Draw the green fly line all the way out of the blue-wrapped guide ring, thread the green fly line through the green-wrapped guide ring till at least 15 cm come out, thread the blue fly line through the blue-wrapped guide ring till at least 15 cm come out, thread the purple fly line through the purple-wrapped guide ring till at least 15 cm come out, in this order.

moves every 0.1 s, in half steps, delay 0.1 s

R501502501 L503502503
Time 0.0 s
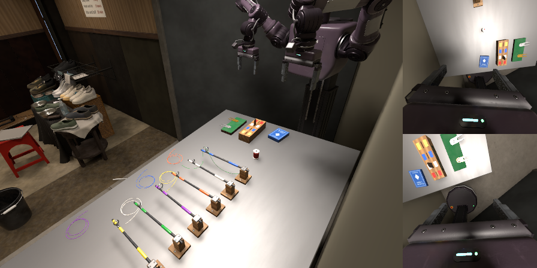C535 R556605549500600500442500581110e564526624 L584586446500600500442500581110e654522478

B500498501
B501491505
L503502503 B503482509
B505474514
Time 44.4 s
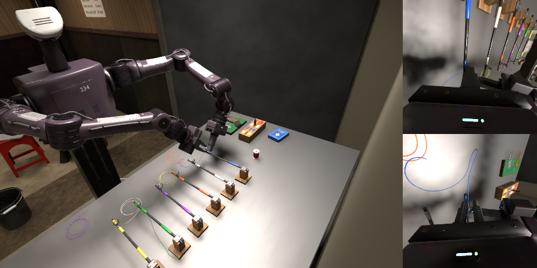C535 R490653445548579539548439563014e392580382 L495654440461578452450438439000e468574523

R469466496495500507500 L537486472501502480500e509480468
R460460506486502523500 L553490466501502472500
R443460508480498532500 L570492461502502463500
R418470496476486530500 L587498456502500455500
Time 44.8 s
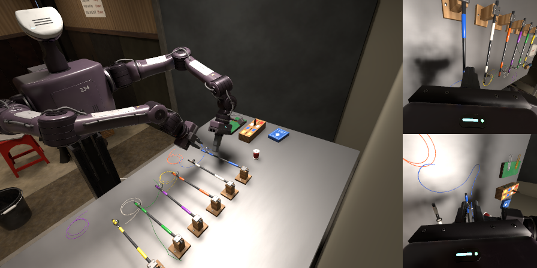C535 R486648444545582536551443565014e392573382 L502651435469583453443444440000e470571519

R400486469479474522500 L596500448504500448500
R388500445482464510500 L595498444506500446500
R383508430486458505500e453466427 L595498444504500448500e507492445
R383512430489456502500e446468428 L593502448503500446500e506496446
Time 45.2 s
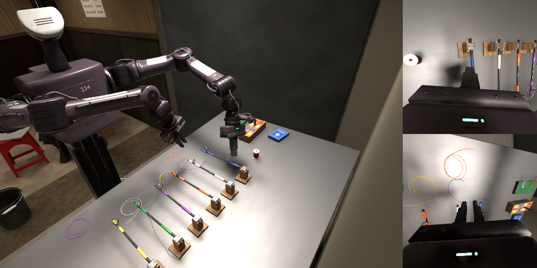C535 R468642441525593526550464579014e388563377 L522651426499589455427469439000e472570509

R385514434489456502500 L579514459502498458500
R386514436487456501500 L554534470501498477500
R386512433487456501500 L534546481
R385512432487456504500 L519546485
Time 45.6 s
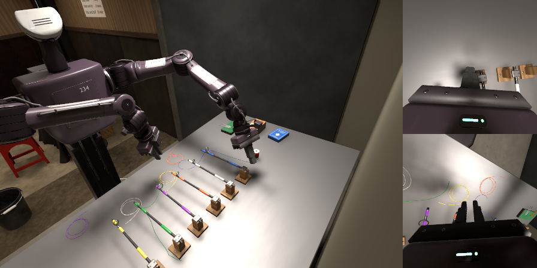C535 R441645424516596523517474595014e375557361 L542654414528586458421496439000e473572497

R385512432487456504500e429474457 L508534490499500499514
R385514432487456501500e423472462 L500516497
R383512433487456501500
R385512434489456502500
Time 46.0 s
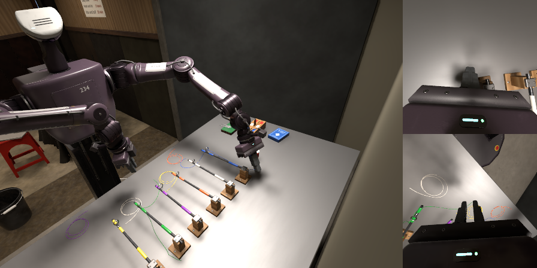C535 R419647410509598518490483598014e358552350 L545661412529586458421496439000e473576492

R387512432489456502500
R388514429487458501500e402488478
R388512429487458501500 L496492501
R387512432487456501500e387516486 L493474504
